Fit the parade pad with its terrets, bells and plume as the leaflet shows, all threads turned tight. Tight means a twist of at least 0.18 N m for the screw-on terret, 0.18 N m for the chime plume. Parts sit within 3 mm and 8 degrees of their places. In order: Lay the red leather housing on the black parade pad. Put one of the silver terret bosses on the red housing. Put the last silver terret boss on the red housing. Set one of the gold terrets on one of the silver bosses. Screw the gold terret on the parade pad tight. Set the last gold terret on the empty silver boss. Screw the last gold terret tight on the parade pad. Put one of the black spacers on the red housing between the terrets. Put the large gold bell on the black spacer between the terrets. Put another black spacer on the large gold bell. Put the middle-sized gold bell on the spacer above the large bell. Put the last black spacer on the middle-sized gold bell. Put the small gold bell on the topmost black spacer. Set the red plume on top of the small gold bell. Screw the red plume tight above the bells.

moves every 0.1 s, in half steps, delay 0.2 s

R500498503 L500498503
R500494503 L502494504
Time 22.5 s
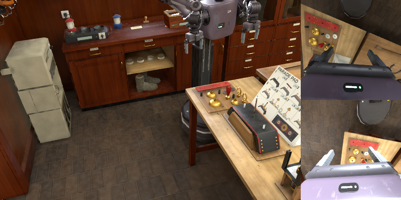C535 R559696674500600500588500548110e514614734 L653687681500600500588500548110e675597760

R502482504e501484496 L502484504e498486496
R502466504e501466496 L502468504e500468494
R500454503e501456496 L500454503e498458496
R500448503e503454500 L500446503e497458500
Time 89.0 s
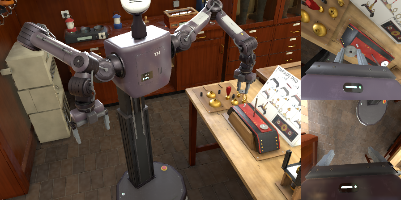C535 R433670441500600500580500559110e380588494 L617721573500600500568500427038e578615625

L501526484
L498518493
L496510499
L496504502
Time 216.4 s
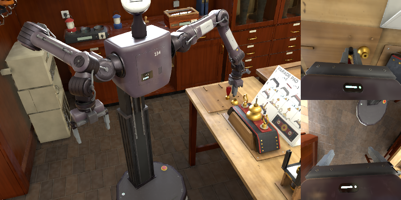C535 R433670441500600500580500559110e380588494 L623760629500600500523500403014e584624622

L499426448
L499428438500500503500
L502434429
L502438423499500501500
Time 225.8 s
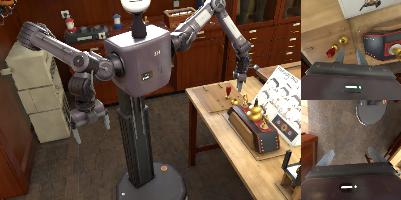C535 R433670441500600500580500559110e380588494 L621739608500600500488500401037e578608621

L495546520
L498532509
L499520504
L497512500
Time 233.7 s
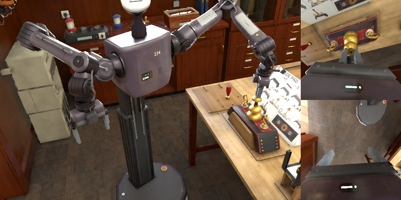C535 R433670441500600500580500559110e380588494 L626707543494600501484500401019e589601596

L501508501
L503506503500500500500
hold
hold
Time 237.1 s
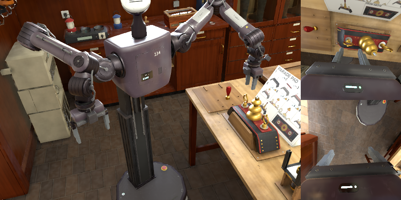C535 R433670441500600500580500559110e380588494 L622707568500600499532499405045e578603618

L482542592500448500500
L482542592500448500500
L482542592500450500500
L482542592501450499500
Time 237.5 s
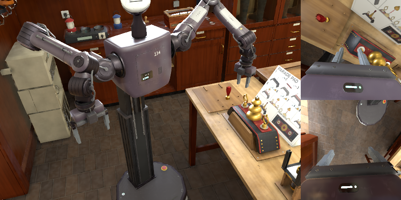C535 R433670441500600500580500559110e380588494 L619717588500600499567500426045e571601624

L484542590501448499500
L484540590500448500500
L485540583500454500500
L485538573500460500500
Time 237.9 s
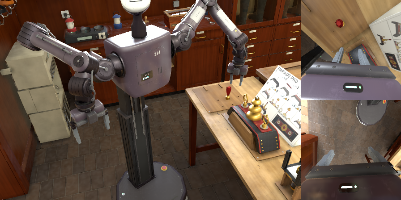C535 R433670441500600500580500559110e380588494 L615727608500600500591500458045e567602628

L486536557500468500500
L490534544500474500500
L493528529503484500500
L495520514501492499500
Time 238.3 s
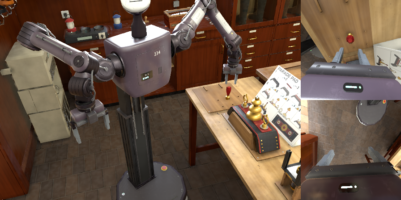C535 R433670441500600500580500559110e380588494 L613736624500600499599500488045e567606630

L497514506500496500500
L497510500
L497504500
hold
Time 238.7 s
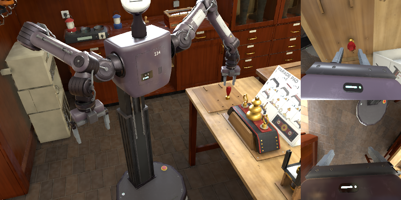C535 R433670441500600500580500559110e380588494 L612741629500600500600500497045e569609631

hold
hold
hold
L499506501
L500518503
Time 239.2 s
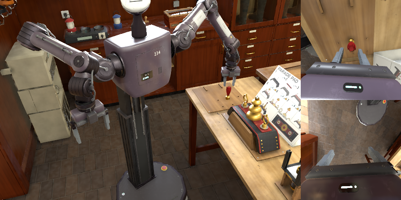C535 R433670441500600500580500559110e380588494 L612742629500600500600500497045e569609631

L500534503
L499548501
L500556503
L499560501
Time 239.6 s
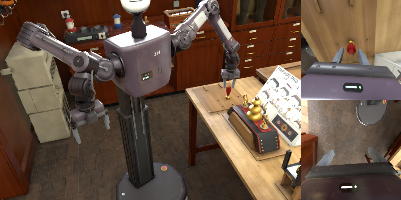C535 R433670441500600500580500559110e380588494 L612748629499600500600501497045e571612630

L497552500
L497540500
L497526500
L496514502
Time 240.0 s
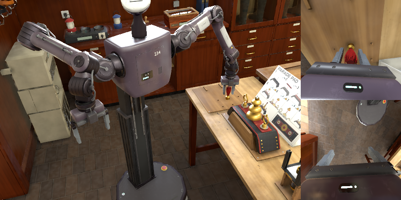C535 R433670441500600500580500559110e380588494 L613760629499600500600501497045e577622628

L496504502
hold
hold
L500498500500500500460
L500498500500500500460
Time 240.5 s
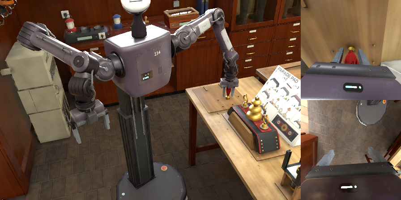C535 R433670441500600500580500559110e380588494 L612763629499600500600501497045e579625627

L497498500500500500460
hold
hold
L499498501500500497467
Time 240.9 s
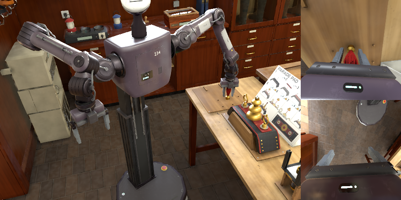C535 R433670441500600500580500559110e380588494 L612763629499600500600501497040e579625627

hold
L497498500500500500500
hold
hold
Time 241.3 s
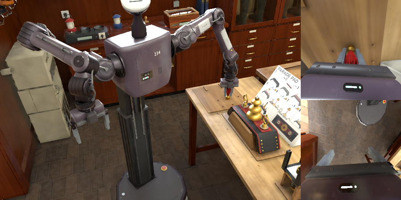C535 R433670441500600500580500559110e380588494 L612763629500600500600500497028e579625627

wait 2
L499492501
L499486501
L497474500
L496462499
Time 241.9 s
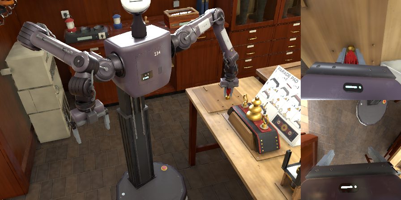C535 R433670441500600500580500559110e380588494 L612763629500600500600500497028e579625627

L497446495500496500500
L501434484500492500500
L504428471500488500500
L506428457500482500500e467466513
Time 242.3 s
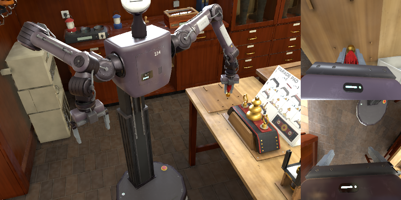C535 R433670441500600500580500559110e380588494 L612755629500600500600500498028e575618629

L510430441500476500500
L512432430499470501500
L511436421499466501500
L514440416500462500500
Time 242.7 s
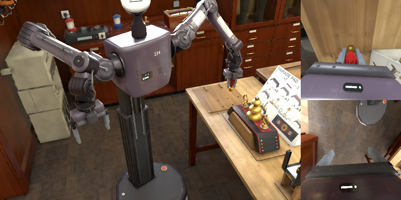C535 R433670441500600500580500559110e380588494 L614739619500600500599500512028e569610632

L515442414500462500500
L514444413500462500500
L514444413500462500500
L515442414500462500500
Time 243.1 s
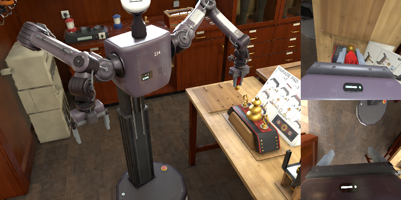C535 R433670441500600500580500559110e380588494 L618726601500600500592500539028e568610632

L514442416499462501500
L514442416500462500500e538524475
L515444414500464500500e545514462
L514446416500464500500e546520461
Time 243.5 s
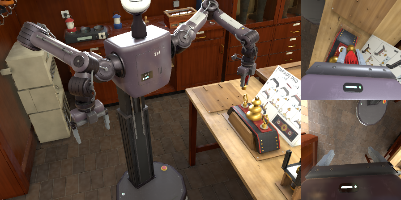C535 R433670441500600500580500559110e380588494 L621713582500600500577500564028e573616630

L510454429499470499500e539528465
L507462447499476499500e528510469
L506466457499480499500e521484465
L508466456499480499500e519472461
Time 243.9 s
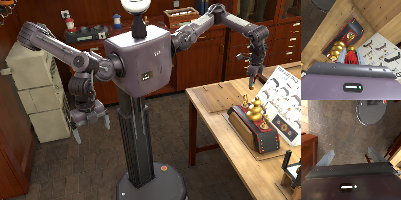C535 R433670441500600500580500559110e380588494 L625702564500600500558500582028e583620622

L510464447499476499500e517454448
L508464440500476500500e511434437
L505474443500480500500e505438440
L505484456497482500500e502454450
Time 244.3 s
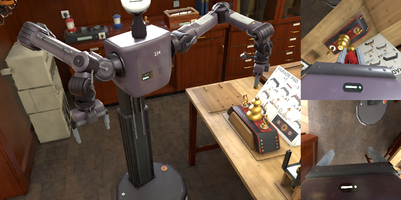C535 R433670442500600500580500559110e380588494 L627695554500600500542500591028e586613613

L503496473497488500500e500472467
L501504487499494499500e500486479
L500508497e502494489
L499508501
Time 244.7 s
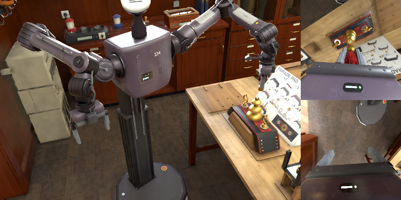C535 R433670441500600500580500559110e380588495 L628692543500600500530500595028e587603602

hold
L497500503
hold
hold
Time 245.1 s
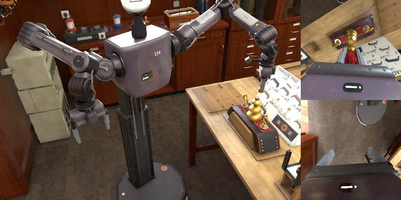C535 R433670441500600500580500559110e380588494 L629694543500600500529500596028e587603601

hold
hold
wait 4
L492502503
L486508504
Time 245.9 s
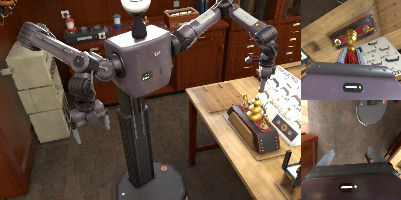C535 R433670441500600500580500559110e380588494 L629694543500600500529500596028e587603602

L483514504
L485518505
L490520505
L496520502
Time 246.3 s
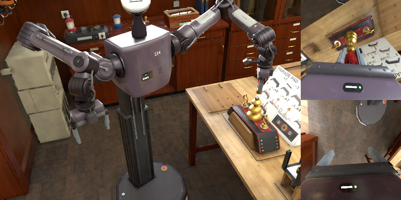C535 R433670441500600500580500559110e380588494 L626696543500600500529500596028e587604603

L497516500
L499512501
L499508501
L499506501
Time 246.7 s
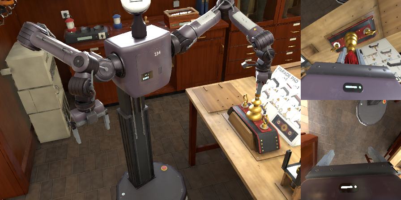C535 R433670441500600500580500559110e380588494 L626701543500600500529500596028e588606603

hold
hold
hold
L496502502
L496506502
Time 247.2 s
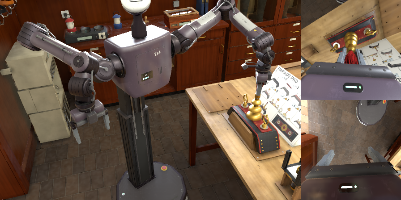C535 R433670441500600500580500559110e380588494 L626702543500600500529500596028e589607603

L499506501
L499504501
hold
L497504500500504500500
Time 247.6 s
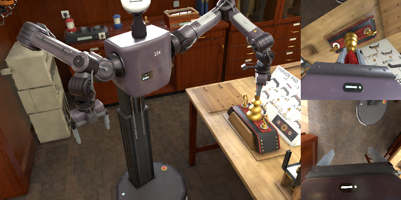C535 R433670441500600500580500559110e380588494 L626703544500600500529500596028e589607603

L497504500500528500500
L497504500500556500500
L497504500500580500500
L497504500500596500500
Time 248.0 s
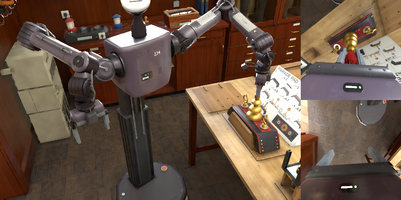C535 R433670441500600500580500559110e380588494 L626703544500600500543500591028e589607603

L497504500500602500500e492472479
L497504500500604500500
L497504500501604501500
L497502500501602501500
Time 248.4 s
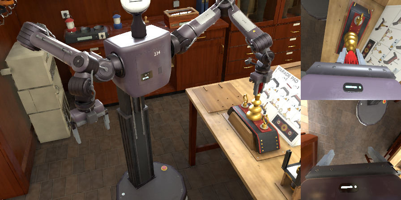C535 R433670441500600500580500559110e380588494 L626703544500600499591500541028e587602600

L497502500500602500500
L497502500500604500500e490470472
L497502500501604499500
L497502500501604499500
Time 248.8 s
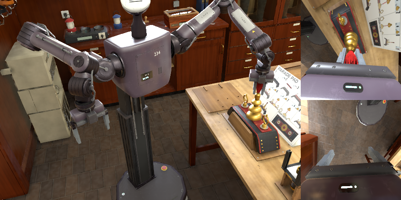C535 R433670441500600500580500559110e380588494 L626703544500600499594500465028e585596596

L496502499500602500500e495490485
L496502499500602500500e497496492
L494502500500602500500e500500494
L494502500500604500500e504506501
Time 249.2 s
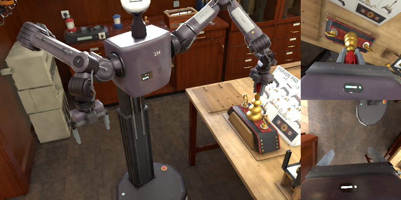C535 R433670441500600500580500559110e380588494 L626703544500600500542500409028e583591591

L494502500500604500500e503502500
L494502500500602500500e503500497
L496502502500602500500e503502500
L496502502499602499500e501500496
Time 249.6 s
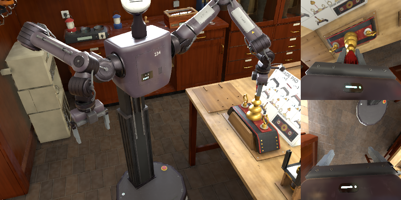C535 R433670441500600500580500559110e380588494 L626704543500600500465500406028e583591591

L496502502499602499500e501502499
L496502502500602500500e501502496
L496502502500602500500e503502497
L496502502500604500500e504506501
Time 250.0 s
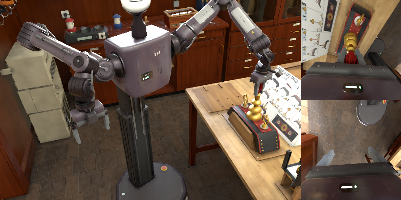C535 R433670441500600500580500559110e380588494 L626704543500600500410500457028e583591591

L496502502500602500500e503504500
L497502503500602500500e503502497
L497502503500602500500e503502497
L497502503500598500500e501500496
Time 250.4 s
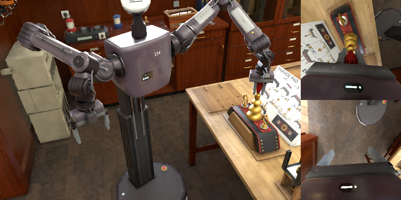C535 R433670441500600500580500559110e380588494 L626704543500600500406500533028e583591591

L497502503500584500500
L499502501500562500513
L499502501500534500500
hold
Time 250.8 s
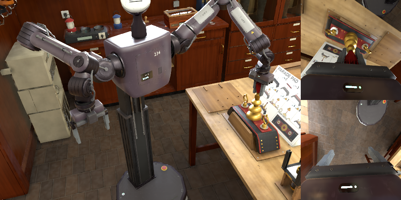C535 R433670441500600500580500559110e380588494 L626704543500600500447500585028e582590590

hold
hold
hold
hold
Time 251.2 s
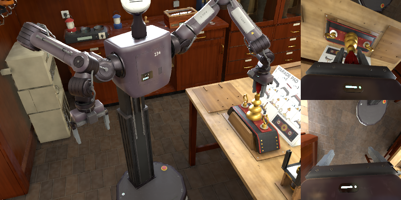C535 R433670441500600500580500559110e380588494 L626704543500600500455500590041e582589589

hold
hold
L499498501500472500500
L499498501500442500500
L499498501500422500500
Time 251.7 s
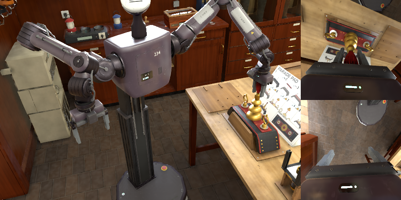C535 R433670441500600500580500559110e380588495 L626704543500600500455500589041e582589589

L497500503500408500500
L497500503500400500500
L499498501500400500500
L499498501500400500500
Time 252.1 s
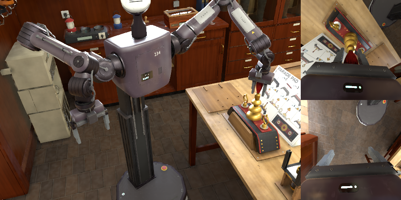C535 R433670441500600500580500559110e380588495 L626704543500600500414500552041e584593593

L499500501500400500500
L499500501501400499500
L499498501501400499500
L496498502500400500500
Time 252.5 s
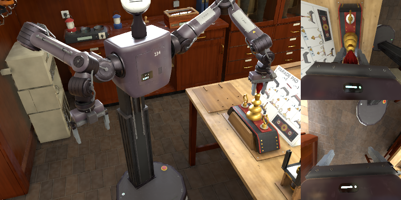C535 R433670441500600500580500559110e380588495 L626704543499600499403499477041e586599598

L496498502500400500500
L499498501500400500500
L499500501500400500500
L497500503500398500500
